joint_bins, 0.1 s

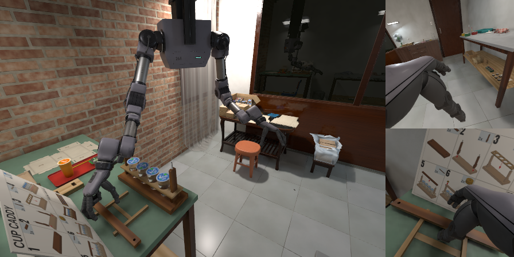R joints 21 20 49 -1 -33 64, 584 -519 866, 32 21 -93, 54 -84 0, 71, tips 15 4 125, 24 90 125, 5 90 126, -11 40 66, -27 38 59. L joints -14 10 88 -22 -22 69, 458 353 875, 45 -22 -87, -75 -62 -23, 96, tips 15 12 123, 26 -105 124, 5 -106 125, -16 -106 122, -40 -102 103. Torso joints 609. Base. Camera 1137 -369 1380, -86 31 -40, 35 94 -3

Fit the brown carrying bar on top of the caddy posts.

129 128 125 128 129 128 190 128 128 128 128 128 128 128 128 128 128 128 128 128 128 128 128 128 128 128 128 128 255 128 128 128 128 128 128 128 128 128 128 128 128 128 128 128 128 128 128 128
